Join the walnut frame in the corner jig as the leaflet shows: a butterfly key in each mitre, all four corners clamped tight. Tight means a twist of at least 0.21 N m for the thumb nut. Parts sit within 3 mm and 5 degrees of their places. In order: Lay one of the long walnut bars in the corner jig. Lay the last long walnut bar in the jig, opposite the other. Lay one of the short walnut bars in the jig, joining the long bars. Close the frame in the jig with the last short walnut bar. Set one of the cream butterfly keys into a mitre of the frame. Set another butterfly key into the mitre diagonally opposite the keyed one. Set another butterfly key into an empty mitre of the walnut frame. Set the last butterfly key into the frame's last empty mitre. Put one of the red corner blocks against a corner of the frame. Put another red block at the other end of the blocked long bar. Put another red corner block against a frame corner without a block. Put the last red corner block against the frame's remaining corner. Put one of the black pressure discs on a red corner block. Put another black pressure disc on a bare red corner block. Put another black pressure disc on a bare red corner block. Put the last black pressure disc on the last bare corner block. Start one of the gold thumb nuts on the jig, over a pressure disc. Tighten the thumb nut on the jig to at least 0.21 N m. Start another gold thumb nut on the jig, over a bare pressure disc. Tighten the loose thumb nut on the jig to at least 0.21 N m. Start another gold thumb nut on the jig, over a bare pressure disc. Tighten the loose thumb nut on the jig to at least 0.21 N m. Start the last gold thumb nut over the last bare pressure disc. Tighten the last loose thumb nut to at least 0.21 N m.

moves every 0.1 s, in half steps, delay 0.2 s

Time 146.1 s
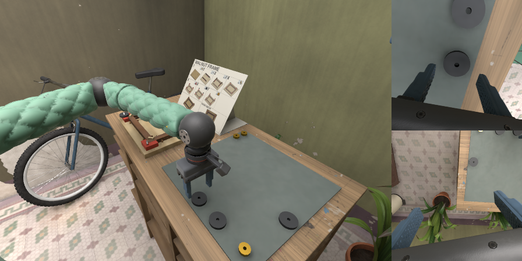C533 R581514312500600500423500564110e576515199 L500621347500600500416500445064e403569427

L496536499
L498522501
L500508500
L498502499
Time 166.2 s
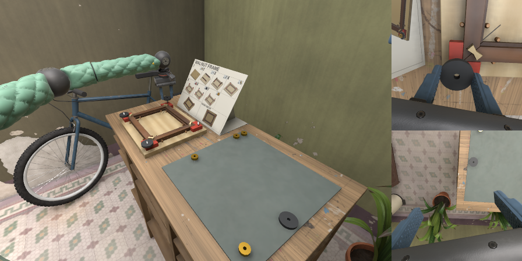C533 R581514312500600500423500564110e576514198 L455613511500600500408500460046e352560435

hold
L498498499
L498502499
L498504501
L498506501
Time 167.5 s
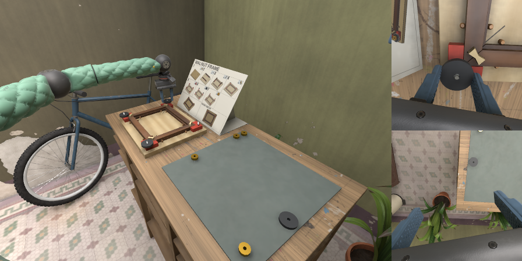C533 R581514312500600500423500564110e576514198 L456618511500600500408500460046e353562435

L498510499
hold
hold
hold
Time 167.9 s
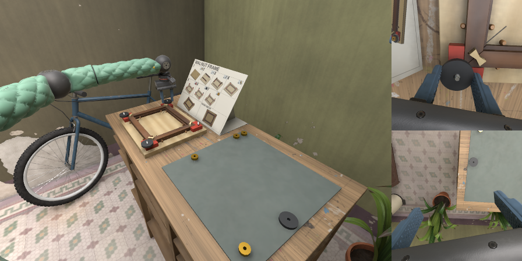C533 R581514312500600500423500564110e576514198 L456618511500600500408500460046e353562435

L498506499
L498502499
L498500499
L496500499
hold
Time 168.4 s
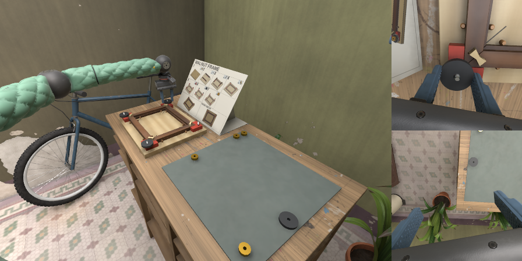C533 R581514312500600500423500564110e576514198 L456618511500600500408500460046e353562435

hold
L495500497
hold
L498500499
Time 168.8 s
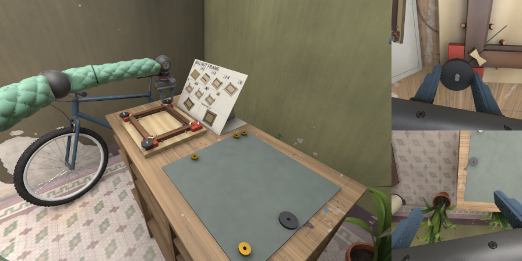C533 R581514312500600500423500564110e576514198 L455619511500600500408500460046e352562435

L498504499
L498504499
hold
hold
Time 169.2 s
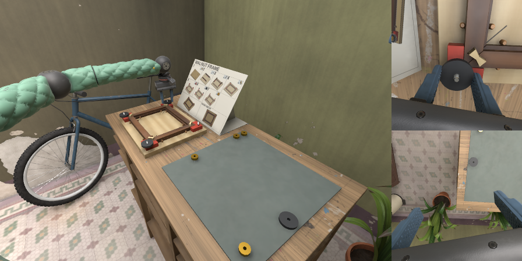C533 R581514312500600500423500564110e576514198 L455619511500600500408500460046e352563435

L498500499500500500514
L498500499500500500512
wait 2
L499492498
L499474496
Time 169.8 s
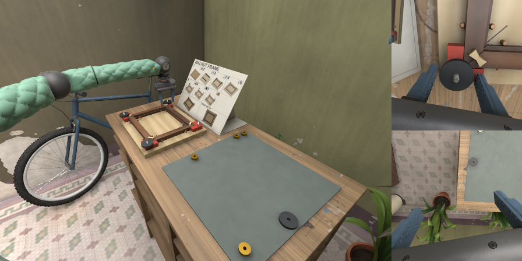C533 R581514312500600500423500564110e576514198 L455620511500600499408500460058e352563435

L505462488
L518462466
L535468439502498499506
L550478411
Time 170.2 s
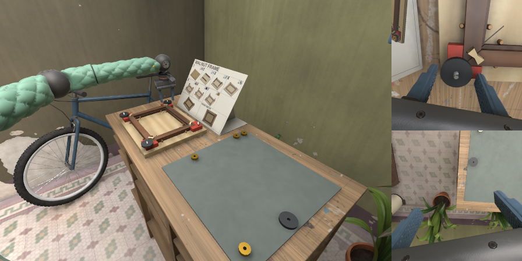C533 R581514312500600500423500564110e576514198 L456615509500600500408500460058e352561435

L561488392
L569494381498498501500
L571496381498496501500
L570498383
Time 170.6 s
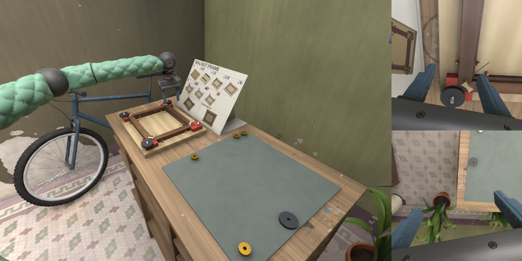C533 R581514312500600500423500564110e576514198 L468611490500600501409501459064e353560435

L570498379500496500500
L567498382
L569498381498496499500
L568498384
